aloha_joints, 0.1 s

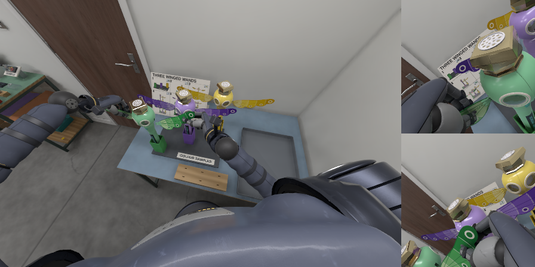R joints -5 20 -29 133 -13 -48 112, 474 -55 377, 54 80 -27, 81 -58 -9, 0, tips 16 43 123, 21 54 125, 5 51 124, -11 43 56, -22 41 51. L joints 61 50 -67 88 82 -46 -7, 622 205 327, 5 -15 -99, -78 61 -13, 0, tips 16 -43 123, 22 -54 125, 4 -52 124, -12 -49 122, -27 -51 109. Torso joints 872. Base. Head -16 57. Camera 118 -19 811, 52 -15 -84, -28 -96 0
[1.071, 0.874, -1.163, 1.528, 1.431, -0.800, -0.121, 0.00, 0.016, -0.043, 0.123, 0.022, -0.054, 0.125, 0.004, -0.052, 0.124, -0.012, -0.049, 0.122, -0.027, -0.051, 0.109, -0.094, 0.350, -0.506, 2.328, -0.225, -0.845, 1.947, 0.00, 0.016, 0.043, 0.123, 0.021, 0.054, 0.125, 0.005, 0.051, 0.124, -0.011, 0.043, 0.056, -0.022, 0.041, 0.051, 0.872, 0.000, 0.000, 0.000, -0.280, 0.995]

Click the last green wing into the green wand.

[1.072, 0.874, -1.162, 1.527, 1.433, -0.801, -0.122, 0.00, 0.020, -0.074, 0.106, 0.019, -0.034, 0.115, 0.005, -0.043, 0.120, -0.011, -0.044, 0.119, -0.027, -0.051, 0.109, -0.094, 0.350, -0.506, 2.328, -0.226, -0.844, 1.948, 0.00, 0.020, 0.075, 0.105, 0.019, 0.034, 0.115, 0.005, 0.037, 0.115, -0.011, 0.043, 0.056, -0.021, 0.041, 0.052, 0.873, 0.000, 0.000, 0.000, -0.280, 0.995]
